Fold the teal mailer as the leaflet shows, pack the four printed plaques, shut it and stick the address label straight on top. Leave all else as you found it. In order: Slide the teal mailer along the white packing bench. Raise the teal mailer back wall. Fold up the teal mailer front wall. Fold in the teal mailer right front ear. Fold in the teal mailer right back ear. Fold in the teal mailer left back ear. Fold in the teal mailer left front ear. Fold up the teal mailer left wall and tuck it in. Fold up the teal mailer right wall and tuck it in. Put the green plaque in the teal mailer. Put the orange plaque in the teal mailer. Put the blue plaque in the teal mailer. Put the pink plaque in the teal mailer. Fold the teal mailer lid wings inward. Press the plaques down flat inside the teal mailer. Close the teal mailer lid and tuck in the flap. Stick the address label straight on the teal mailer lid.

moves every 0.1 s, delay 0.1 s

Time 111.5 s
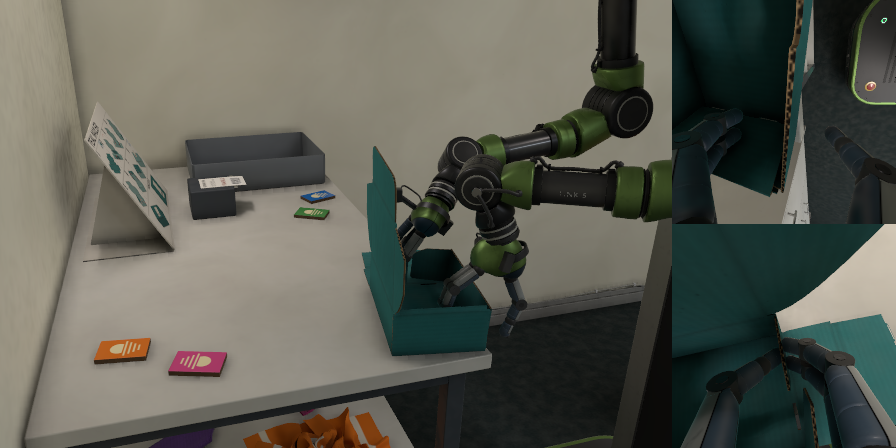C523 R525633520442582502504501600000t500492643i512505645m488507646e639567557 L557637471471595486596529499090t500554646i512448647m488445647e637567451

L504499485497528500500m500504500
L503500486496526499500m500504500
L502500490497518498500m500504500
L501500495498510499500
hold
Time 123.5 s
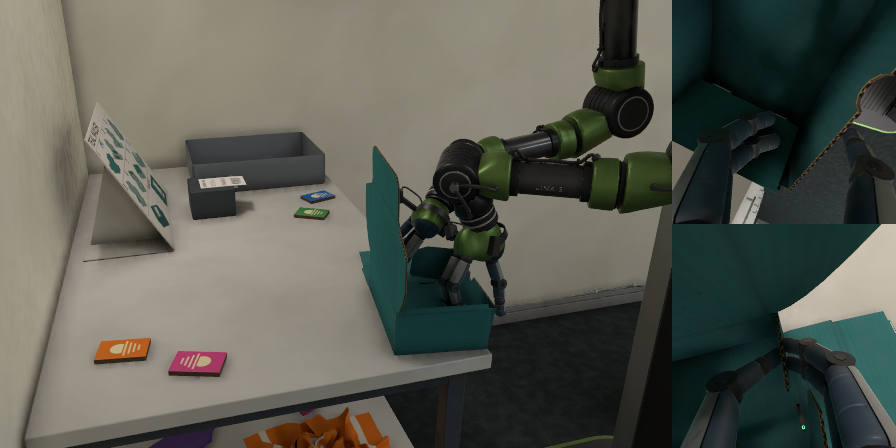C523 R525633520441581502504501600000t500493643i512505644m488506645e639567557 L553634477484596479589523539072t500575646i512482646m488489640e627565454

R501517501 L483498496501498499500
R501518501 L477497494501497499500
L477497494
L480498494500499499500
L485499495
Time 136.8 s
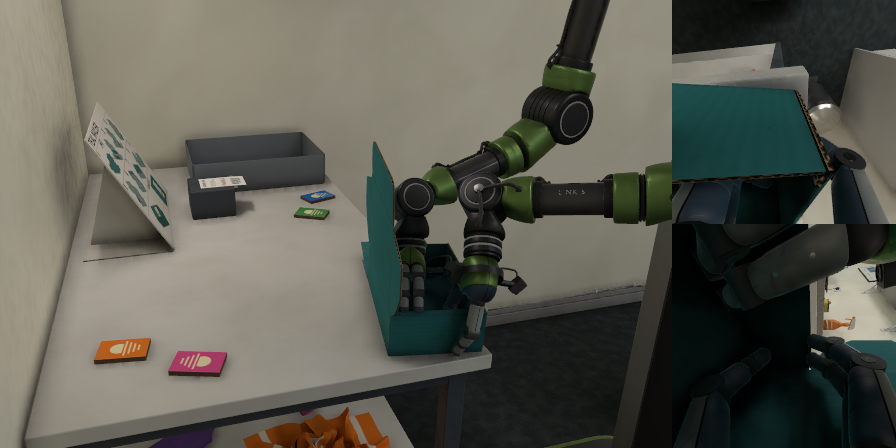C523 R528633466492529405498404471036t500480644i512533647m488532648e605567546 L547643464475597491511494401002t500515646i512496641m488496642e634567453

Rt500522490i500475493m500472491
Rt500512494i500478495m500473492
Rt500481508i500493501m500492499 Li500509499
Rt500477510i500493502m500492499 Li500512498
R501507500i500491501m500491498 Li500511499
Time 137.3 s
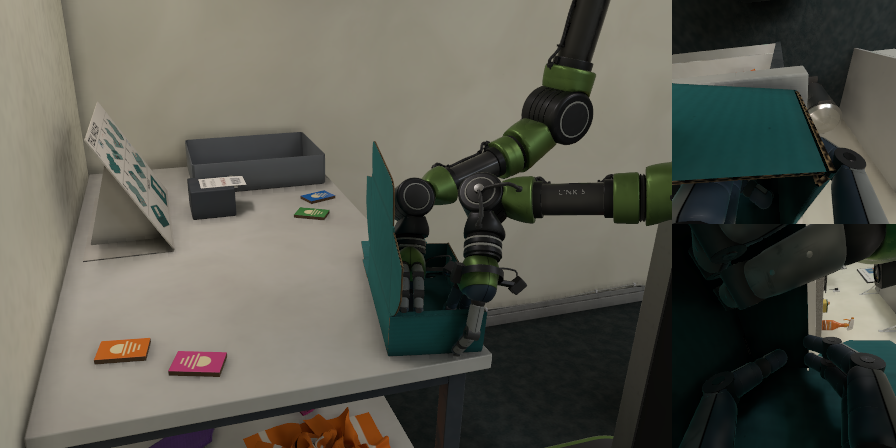C523 R528633466492529405498404471032t500483644i512531647m488532649e605567546 L547642464475597492511494401002t500515646i512496641m488496643e634567453

R500500500i500487500m500487497 Li500511500
R500497501t500495500i500486499m500485496
R500495503t500498500i500486499m500485496
R500499504i500487498m500487496
R500506503m500490497
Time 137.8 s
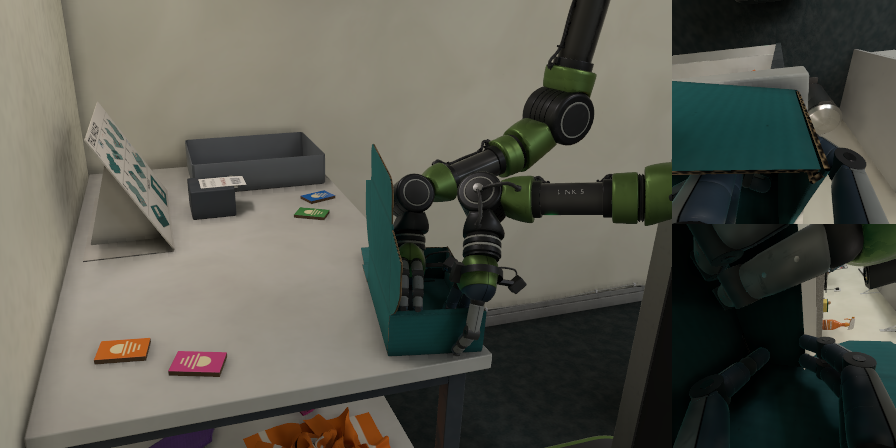C523 R528631468492530405497405470029t500475646i512524648m488518645e606567546 L547642464476597492510494401002t500516646i512496642m488496643e634567453

R500511501t500501500m500502501
R500514500i500489497m500506502
R500514500i500486496m500507502
Ri500482495
R500509499i500478495
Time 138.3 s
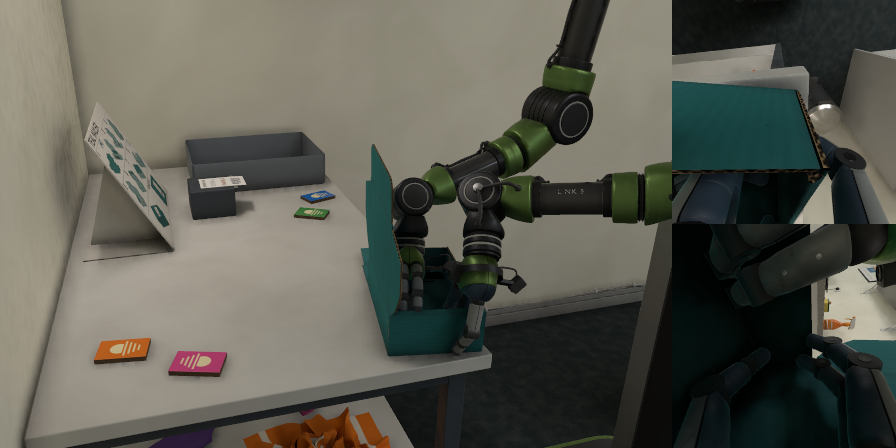C523 R528634468492529405497404471034t500476646i512534649m488522646e605567546 L547642464476597492511494401002t500516646i512497642m488496643e634567453

Ri500475494
Rt500499500i500473493
Ri500471492
Ri500469491
Ri500467490
Rt500499500i500466489 Lt500490496i500493504m500494503
Ri500464488 Lt500493497i500495503m500496502
Ri500463487 Lt500490496i500498503m500499501
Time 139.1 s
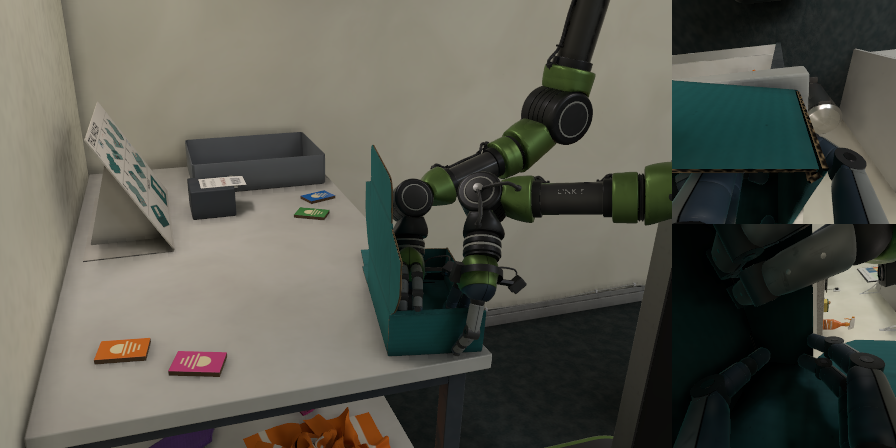C523 R528634468492528404498404472035t500476646i512533648m488522646e605567546 L547643464476597492510494401004t500516646i512496641m488494644e634567454

Ri500461486
Ri500460485
Rt500501500i500459484
Ri500457483
Ri500456482
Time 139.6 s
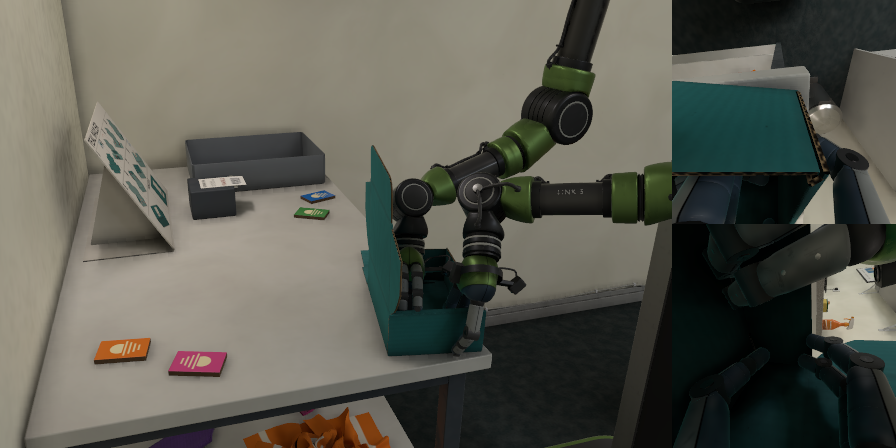C523 R528634468492528404498404472034t500476646i512532648m488522646e605567546 L547643465476597492510494401004t500517646i512497641m488494645e634567454

Ri500455481
Ri500455481
Ri500455480
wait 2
L502508498502501499500
L502502497503501499500
L502496496504501500500
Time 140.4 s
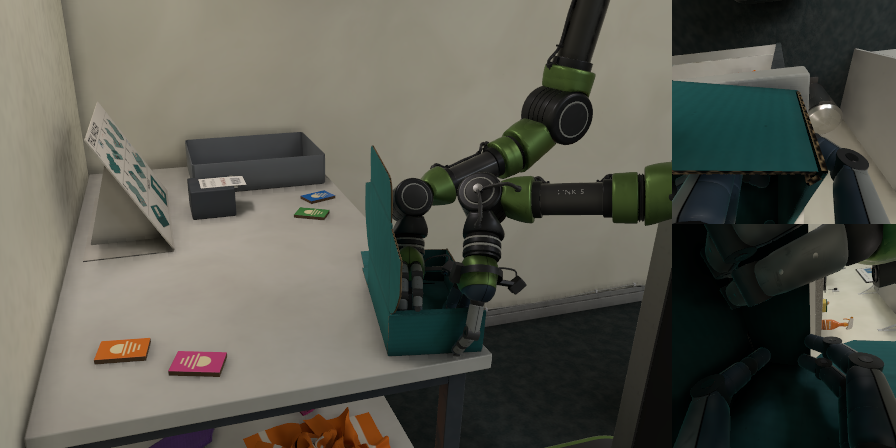C523 R528633468492528404498404472034t500476646i512531647m488522646e605567546 L547642464476597493510495401005t500516646i512496642m488493645e634567453

L502491496505500500500m500501500
L501490496i500501501
L500490497503500500500t500492497i500506497
Lm500504498
L499496500
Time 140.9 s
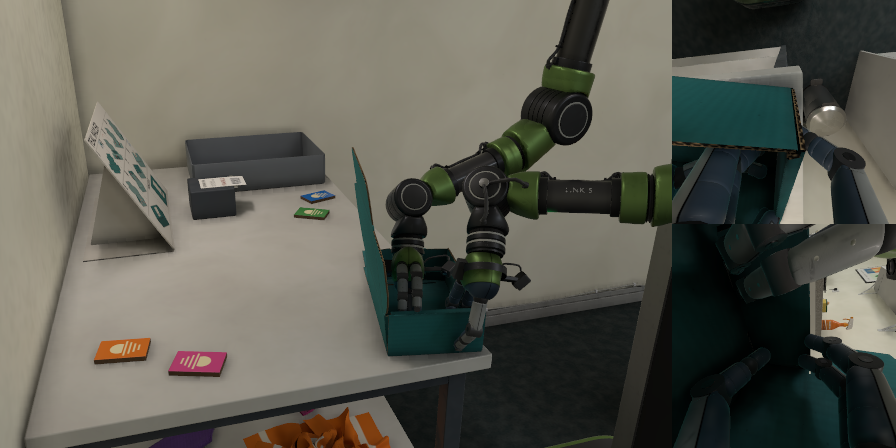C523 R527633468492528404498404472033t500476646i512531647m488522646e605567546 L548639463477597498509500400005t500513645i512491646m488491646e637568452

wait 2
Lt500494498i500508496
hold
R502510500504500499500 L499500500
R502512500506500499500 L499502500
R502514500507501499500 L499504500
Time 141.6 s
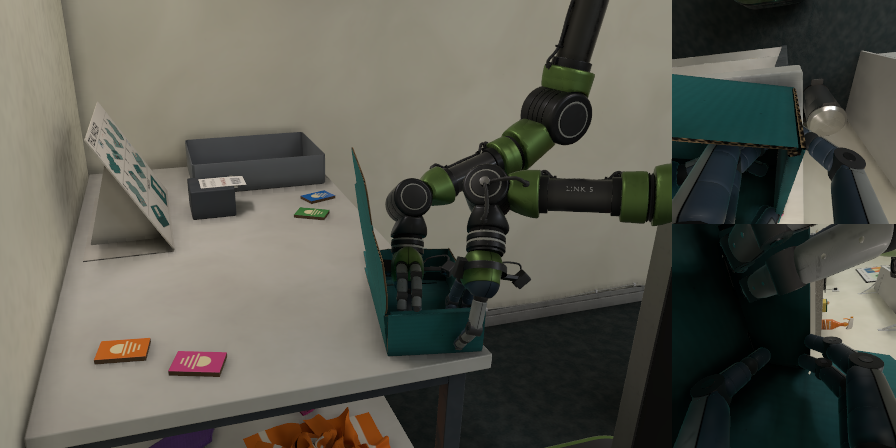C523 R527633468492528404498404472034t500476646i512531648m488522646e605567546 L547639463477597498509500400005t500514646i512492645m488491646e637567452

R501515501508501499500 L499506500
R501515501 L499507499
L500507499
L500507499
hold
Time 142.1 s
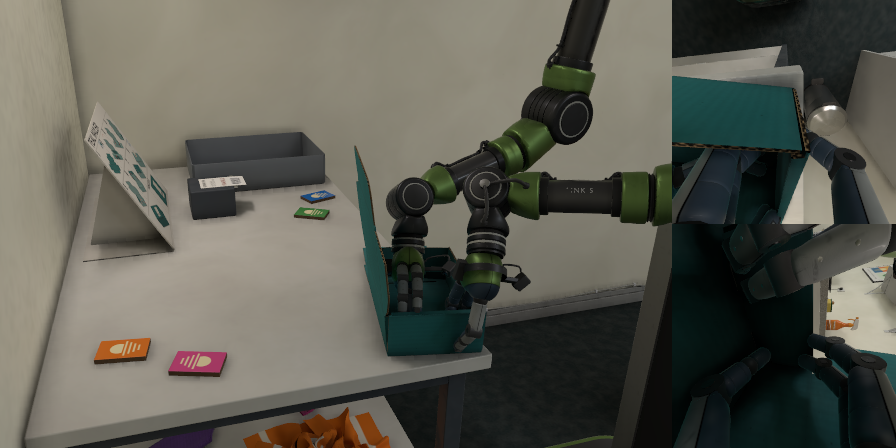C523 R528634468492531405498405469035t500476646i512534648m488522646e605567546 L547640463476597498509500400005t500514646i512493644m488492645e637567452

Rt500499500
hold
hold
hold
Rt500490499i500458483m500508500 L500505499t500486494i500512494m500508497
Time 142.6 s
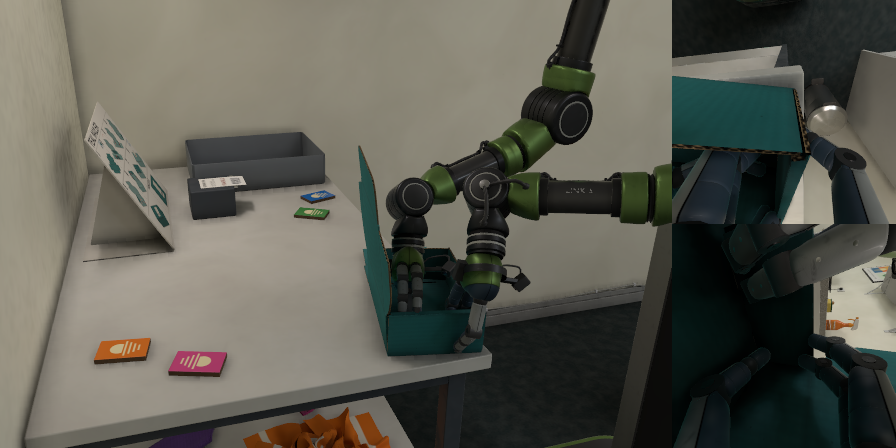C523 R528634468492531405498405469035t500476646i512534648m488522646e605567546 L547640463476597498509500400005t500515646i512493644m488492645e637567452

R501512499505501498500t500489499 L501505500t500477488i500519489m500515493
R501510499t500488499m500507500 L501504500500500500500t500471484i500523486m500519490
R501506500t500491500i500459484 Lt500472485
R502497503505501499500 L502503500i500523487m500518491
R502487507506502499500t500497500i500475492m500500501
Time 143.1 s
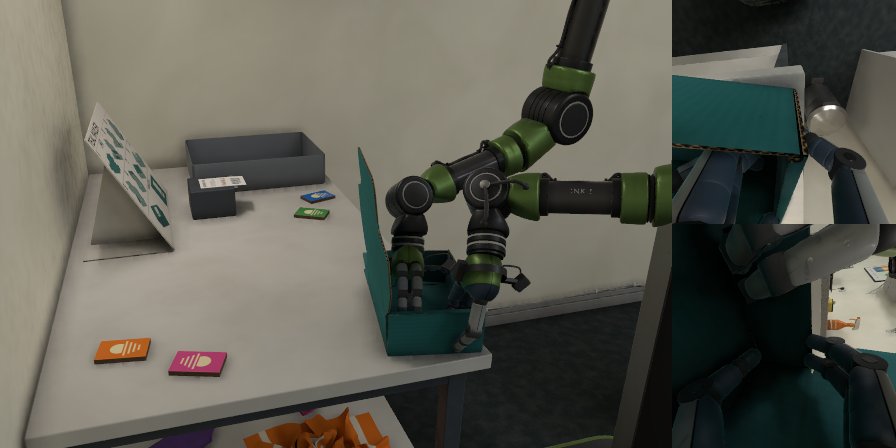C523 R528633468492533406497406467050t500463645i512531647m488529646e606567546 L547640463475597497510500400003t500513645i512494643m488493645e637568452

R502479520508502499500t500508500i500489498m500496500
R504474535511501498500t500516498m500490498
R505469548515501498500t500503500i500515504m500502500
R508471558519500498500 Li500524486
R511475567524500498500t500495501
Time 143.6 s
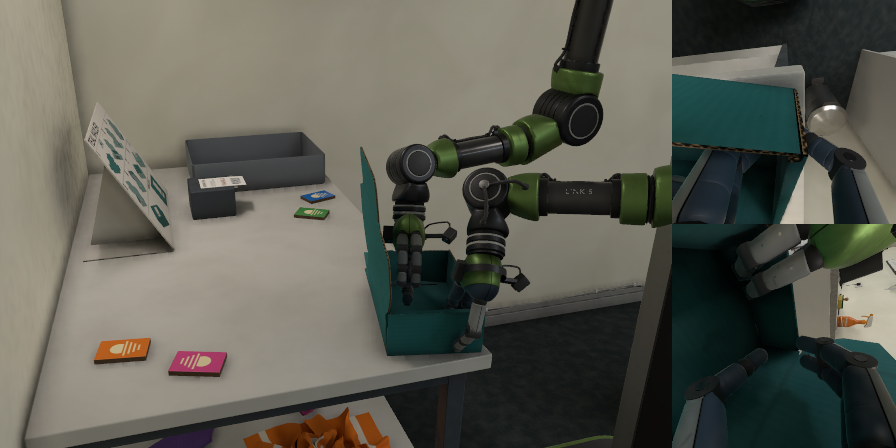C523 R529623483491549413495413451041t500470645i512527646m488528646e614569550 L547640464475597497509500400003t500513645i512494643m488493645e638568451

R512479571527500498500t500498501
R514482573530502501500
R516485573531503506500
R518489572530505516500
R520492569528506524500
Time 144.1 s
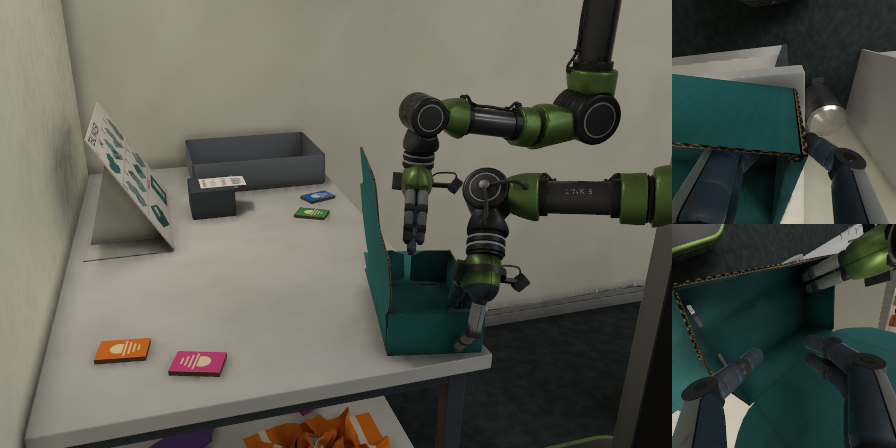C523 R535616515485580441496440420046t500468646i512530646m488531647e626568554 L547640464475597497510500400003t500513645i512494643m488493645e638568451

R519495562525506527500 Lt500473486i500525485
R516495551521505525500
R510497532513503517500
R505498515507502509500 L502503499
hold
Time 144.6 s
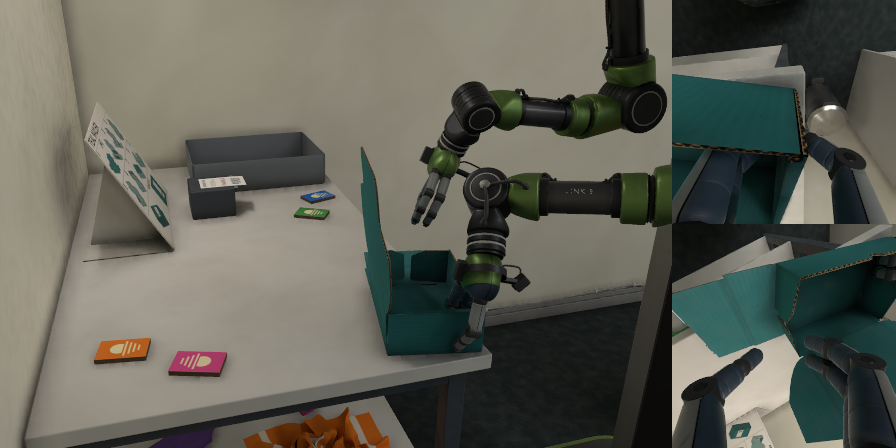C523 R540615535457583465505464407046t500468646i512530646m488531647e648564560 L547640464475597497510500400003t500513645i512494643m488493645e637568452

R501500501
hold
Lt500474487i500525484
L503503498 B500500499
L504503495500499499500 B500499497
R501500500 L506503492500498499500 B501498494
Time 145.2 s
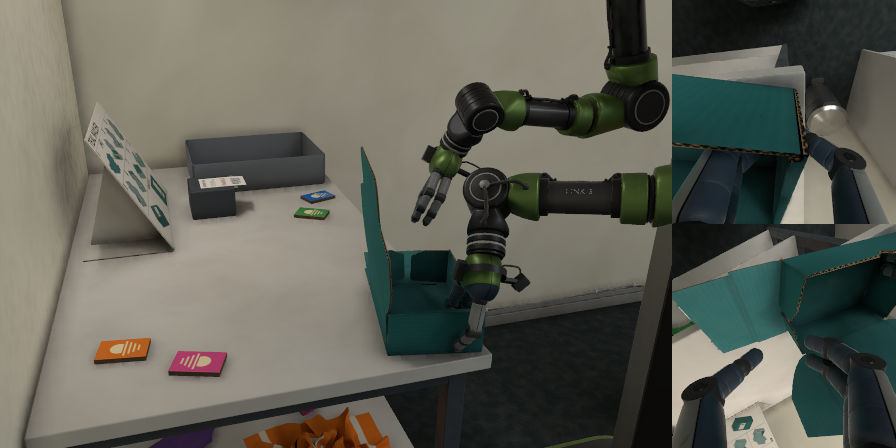C523 R540615535456583467505465406046t500468646i512530646m488531647e648564560 L547640464475597498509500400003t500514645i512494643m488493645e637568452

L508503488500497499500 B502497490
L510503485500497500500i500526484 B502496487
L512503481500496500500 B502495484
L514503478500496500500 B503494482
L515503476500495499500 B503493480
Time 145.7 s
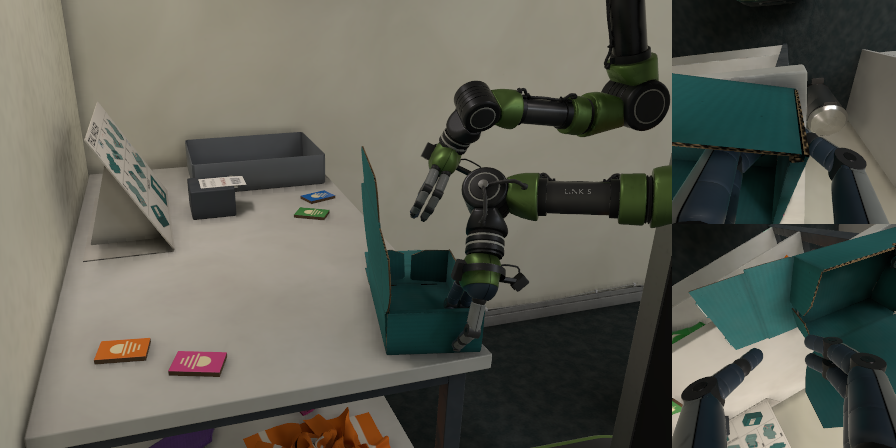C523 R540615543455583469500465406046t500468646i512530646m488531647e650564562 L547640464475597498509500400003t500514645i512494643m488493645e637568452

L516503474500495499500 B503493479
L516503473500495499500i500526483m500517492 B503493478
L517503472500495500500 B503493478
L517503472500495500500 B503493478
L517503473500494500500 B503493479
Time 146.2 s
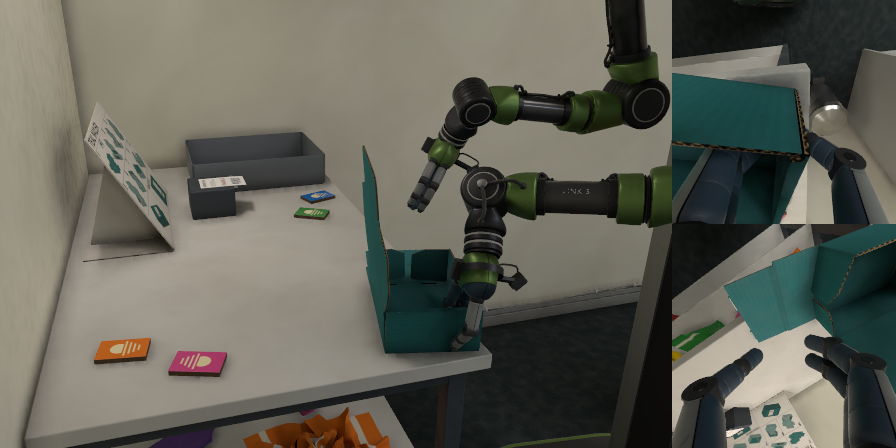C523 R541615556452583473492465407046t500468646i512530646m488531647e652564566 L546640465475597498509500400003t500514645i512494643m488493645e637569453

L516503475500495499500 B502493481
L514503477500495499500 B502494483
L513503480500496499500 B502495485
L512503483500497500500 B502496488
L510503486500498500500i500527482 B501497491
